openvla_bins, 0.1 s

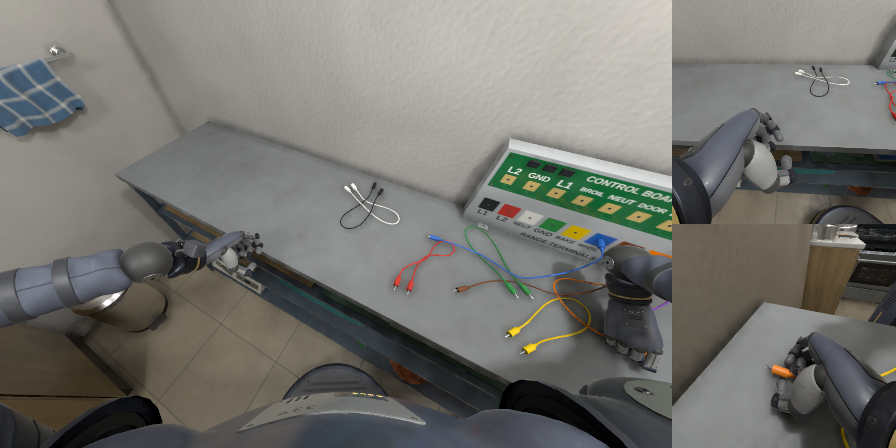R 701 295 524, 50 72 48, -47 69 -55, 14, tips 17 27 106, 17 67 108, 6 44 74, -10 40 66, -21 39 59. L -194 93 570, 57 57 59, -14 78 -61, 13, tips 17 -27 107, 17 -67 107, 7 -44 74, -10 -40 66, -22 -39 60. Base. Head -2 52. Camera 596, 0 -62 -79

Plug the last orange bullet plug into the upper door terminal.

128 128 128 128 128 128 35 128 128 128 128 128 128 128 128 128 128 128 128 128 128 128 128 128 128 128 128 128 36 128 128 128 128 128 128 128 128 128 128 128 128 128 128 128 128 128 128 128 128
